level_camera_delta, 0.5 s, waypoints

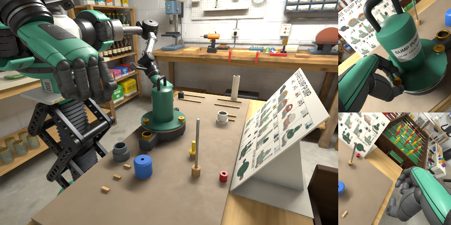R -143 130 309, 0 100 1, 94 0 -35, 14, tips 18 26 107, 17 68 108, 7 43 74, -10 41 66, -22 39 60. L -40 342 781, -2 98 -17, -80 9 60, 19, tips 20 -28 124, 25 -62 126, 5 -61 125, -9 -41 57, -22 -41 52. Base. Camera 1254, -1 43 90, 100 3 0

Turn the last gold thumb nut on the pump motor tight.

R500500499500500500501t500500500i500500500m500500499r500500500l500500500 L499500499500500500508t496501500i499495500m501492500r500502506l500501505 B500500500
